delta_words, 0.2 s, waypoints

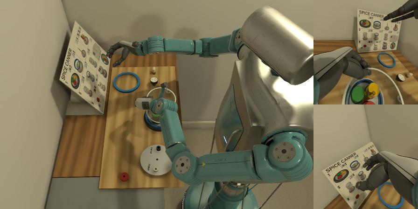R -208 900 962, -74 57 -35, -43 0 90, 52, tips 15 13 124, 23 81 126, 6 80 125. L -55 1023 831, 11 65 75, 98 -19 2, 0, tips 14 -39 124, 21 -49 125, 5 -55 125. Base. Camera 1180, -1 79 62, 100 1 0

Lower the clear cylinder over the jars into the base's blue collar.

R right 0 open 1t500500500m500500500 L right 1 down 8 tipaway 0 open 1t514457473i497527485m500517490
